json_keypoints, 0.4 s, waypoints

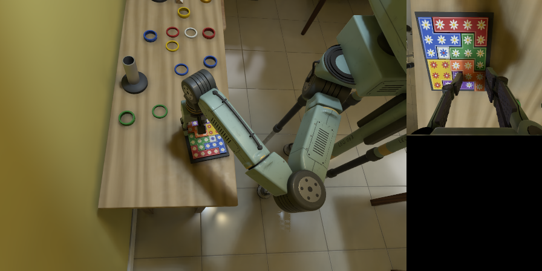R 630 35 43, 0 0 -100, 99 15 0, 46. Base. Camera 699 395 809, -12 -39 -91, -99 9 9
{"arm": {"points": [630.0, 35.6, 163.1, 596.9, 30.3, 43.2, 662.7, 40.3, 43.0]}, "base": [0.0, 0.0, 0.000]}

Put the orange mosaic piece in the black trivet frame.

{"arm": {"points": [630.0, 35.6, 161.1, 601.8, 31.1, 41.1, 657.8, 39.6, 41.0]}, "base": [-0.1, 0.1, 0.000]}
